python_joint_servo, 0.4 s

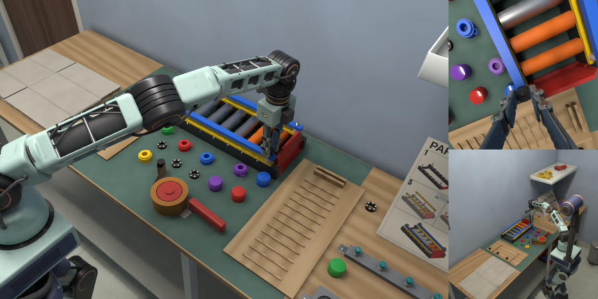R joints 38 67 38 43 -36 78 86, 650 -285 118, 0 0 -100, 99 -15 0, 27. Torso joints 371. Base. Camera -102 -668 924, 57 42 -70, 61 -79 2
arm.servo_j([0.661, 1.165, 0.670, 0.756, -0.624, 1.359, 1.509])
arm.gripper.move(0.027)
torso.move(0.371)
base.move(0.000, 0.000, 0.000)

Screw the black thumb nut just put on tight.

arm.servo_j([0.611, 1.131, 0.515, 0.758, -0.478, 1.335, 2.399])
arm.gripper.move(0.000)
